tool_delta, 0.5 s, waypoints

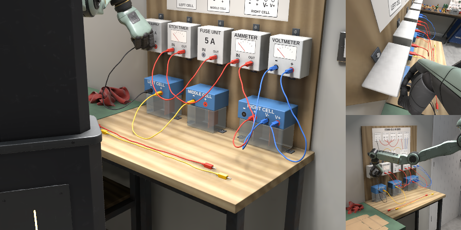R -111 331 1742, 5 85 52, 63 38 -68, 0, tips 20 43 128, 24 68 132, 8 54 76, -14 52 68. Base. Camera 592, 0 33 94, 100 0 0

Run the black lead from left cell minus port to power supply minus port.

R492514475500497492505t500496500i499504500m500501499r500499500 B500500500
